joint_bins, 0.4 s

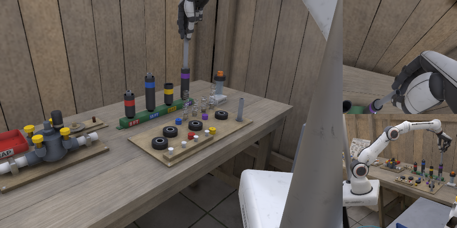R joints -23 42 47 -12 59 -21, 801 359 1101, 4 3 -100, 89 46 5, 8, tips 21 50 176, 34 80 178, 8 79 178, -14 60 79, -31 60 72. Torso joints 488. Base. Camera -270 280 1218, 90 12 -41, 13 -99 1

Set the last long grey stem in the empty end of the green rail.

128 128 131 129 125 129 0 128 128 128 128 128 128 128 128 128 128 128 128 128 128 128 128 128 128 128
